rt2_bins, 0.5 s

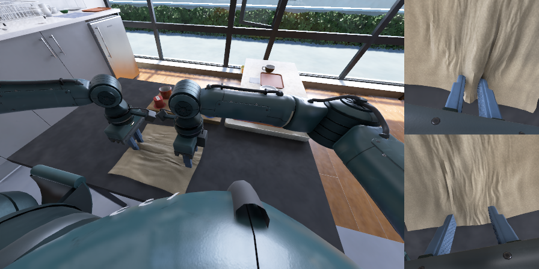R 325 110 807, -1 0 -100, 100 0 -1, 52. L 332 311 793, 0 0 -100, -100 0 0, 20. Base. Head 14 49. Camera 105 19 1177, 64 16 -75, 25 -97 0

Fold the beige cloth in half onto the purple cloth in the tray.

0 127 128 119 128 128 128 134 128 128 128 128 128 128 210 128 128 128 128 128
